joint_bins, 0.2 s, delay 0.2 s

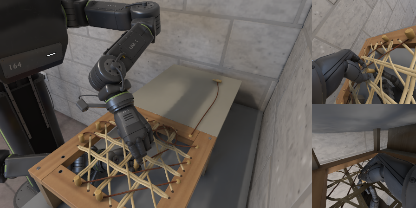R joints 11 15 -44 88 -114 -40 0, 554 -81 870, 70 -35 63, 60 77 -23, 0, tips 14 33 105, 14 47 105, 5 37 53, -9 36 47, -18 35 43. L joints 92 13 -104 96 43 -59 68, 557 -75 912, 21 5 -98, -84 52 -15, 9, tips 13 -24 104, 13 -55 106, 5 -36 63, -8 -34 56, -18 -33 50. Torso joints 677. Base. Camera 731 -315 1261, -39 73 -56, 87 49 3

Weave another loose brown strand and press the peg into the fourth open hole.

128 128 128 128 128 128 128 0 128 128 128 128 128 128 128 128 128 128 128 128 128 128 128 128 128 128 128 128 128 128 30 128 128 128 128 128 128 128 128 128 128 128 128 128 128 128 128 128 128 128
